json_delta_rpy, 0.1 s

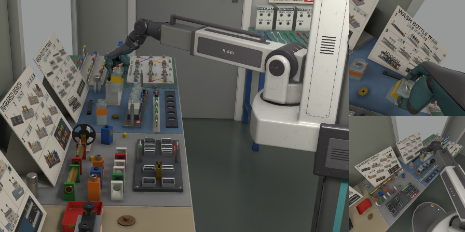R 731 -178 161, 1 0 -100, 100 3 1, 35, tips 15 20 122, 24 69 123, 6 70 123, -8 28 65, -17 31 57. Base. Camera -21 1790 849, 23 -90 -38, -96 -26 3

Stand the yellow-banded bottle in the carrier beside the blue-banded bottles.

{"arm": {"position": {"x": -9.3, "y": -18.6, "z": 13.1}, "rotation": {"roll": -0.1, "pitch": -0.3, "yaw": 1.1}, "grip": 0.21}}
